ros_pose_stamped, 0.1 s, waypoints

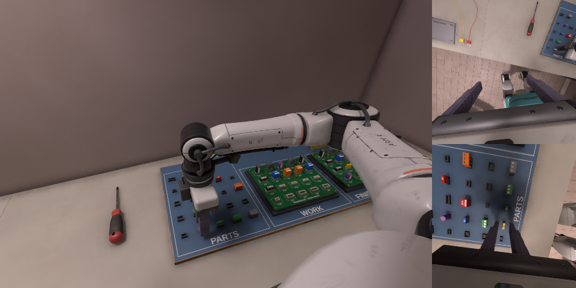R 404 -258 42, -1 0 -100, -91 41 0, 30. L 350 130 396, 0 0 -100, 0 -100 0, 128. Base. Head -42 34. Camera 135 -60 525, 61 -56 -57, -68 -74 0
right_pose: {position: {x: 0.4043, y: -0.2581, z: 0.0418}, orientation: {x: 0.542, y: -0.840, z: -0.001, w: 0.004}}
right_gripper: {position: 0.0297}
left_pose: {position: {x: 0.3500, y: 0.1295, z: 0.3958}, orientation: {x: 1.000, y: 0.000, z: 0.000, w: 0.000}}
left_gripper: {position: 0.1280}
base: {forward: 0.0000, left: 0.0000, turn_left: 0.000}
head: {pan: -0.741, tilt: 0.601}

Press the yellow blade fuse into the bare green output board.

right_pose: {position: {x: 0.4043, y: -0.2582, z: 0.0334}, orientation: {x: 0.539, y: -0.843, z: -0.001, w: 0.001}}
left_pose: {position: {x: 0.3494, y: 0.1299, z: 0.3965}, orientation: {x: 1.000, y: 0.000, z: 0.000, w: 0.000}}
base: {forward: 0.0000, left: -0.0001, turn_left: 0.000}
head: {pan: -0.740, tilt: 0.601}
